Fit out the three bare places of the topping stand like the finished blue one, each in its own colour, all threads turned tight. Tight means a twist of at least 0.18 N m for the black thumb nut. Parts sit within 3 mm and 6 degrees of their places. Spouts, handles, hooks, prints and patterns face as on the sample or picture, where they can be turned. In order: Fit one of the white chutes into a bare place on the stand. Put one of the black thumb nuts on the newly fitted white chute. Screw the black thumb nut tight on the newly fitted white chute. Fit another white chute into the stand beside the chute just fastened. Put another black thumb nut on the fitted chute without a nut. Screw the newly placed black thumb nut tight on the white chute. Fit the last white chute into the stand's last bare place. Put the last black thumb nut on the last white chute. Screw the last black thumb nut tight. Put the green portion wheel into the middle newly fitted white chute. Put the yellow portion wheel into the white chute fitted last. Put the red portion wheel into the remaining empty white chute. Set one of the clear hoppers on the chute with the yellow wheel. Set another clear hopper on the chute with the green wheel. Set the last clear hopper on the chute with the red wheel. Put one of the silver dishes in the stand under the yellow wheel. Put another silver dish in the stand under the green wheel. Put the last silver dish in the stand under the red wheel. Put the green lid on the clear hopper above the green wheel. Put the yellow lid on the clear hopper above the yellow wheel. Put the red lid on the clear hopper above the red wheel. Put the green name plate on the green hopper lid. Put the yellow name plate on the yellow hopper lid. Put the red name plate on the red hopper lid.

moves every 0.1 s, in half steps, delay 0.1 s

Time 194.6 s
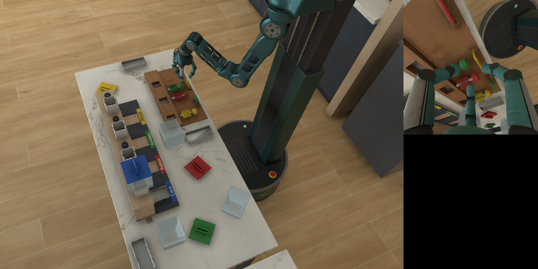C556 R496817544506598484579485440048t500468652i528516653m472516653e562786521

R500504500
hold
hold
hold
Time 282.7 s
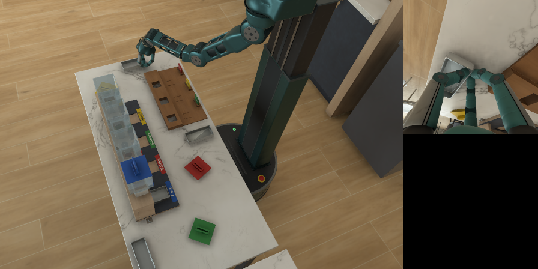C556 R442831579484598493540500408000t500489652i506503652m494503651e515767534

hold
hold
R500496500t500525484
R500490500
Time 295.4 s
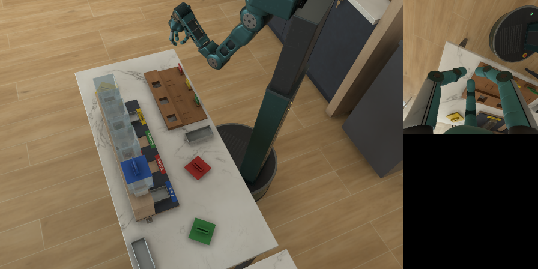C556 R492802600500600500524500403021t500481653i516509652m484509652e539781548

B500500428
B500500432
B500500437
B500500442
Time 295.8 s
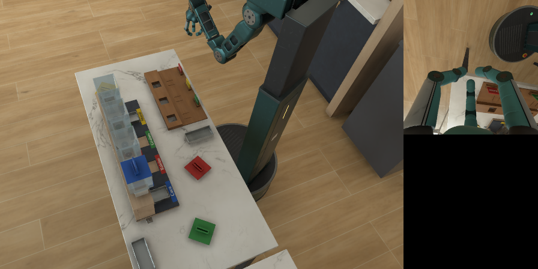C556 R515802618500600500501500400021t500481653i516509652m484509652e547781556

B500500449
B500500455
B500500462
R498500498 B500500468
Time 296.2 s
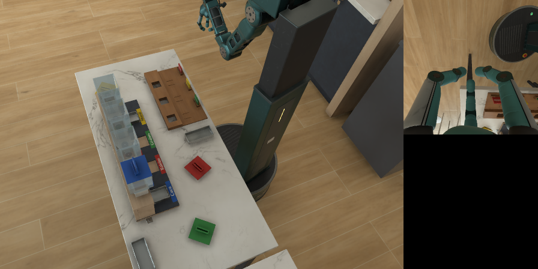C556 R529802626500600500489500401021t500481653i516509652m484509652e554781560

B500500476
B500500484
R498500500 B500500492
B497500497
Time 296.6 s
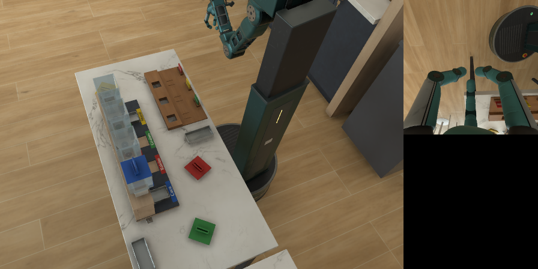C556 R536802629500600500482500402021t500481653i516509652m484509652e556781562

B488500500
B475500500
B462500501
B452500500
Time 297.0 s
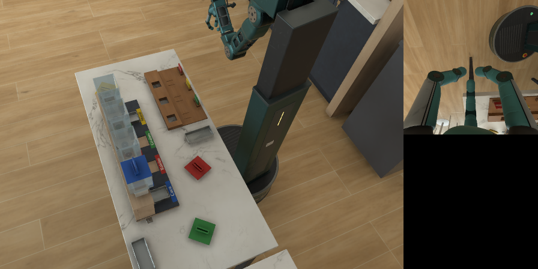C556 R540803622501600499482500402021t500481653i516509652m484509652e561781554

B444500500
B438500500
B435500500
B436500500
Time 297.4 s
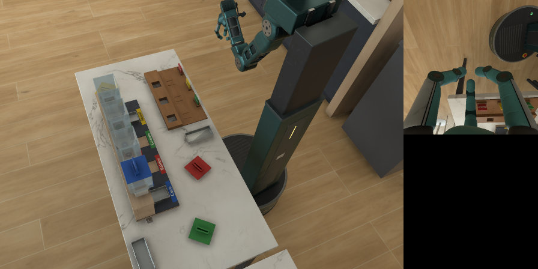C556 R552802602501600500482500402021t500481653i516509652m484509652e575781532

B440500500
B445500500
B454500500
B466500500
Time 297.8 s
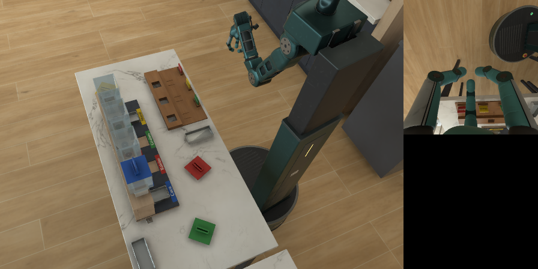C556 R566802580500600500482500402021t500481653i516509652m484509652e587781512

B478500500
hold
B499500504
B501500510
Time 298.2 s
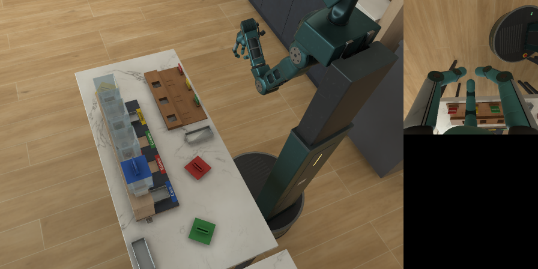C556 R570802574500600500482500402021t500481653i516509652m484509652e590781507

B500500519
B500500526
R500498496 B500500534
B500500540
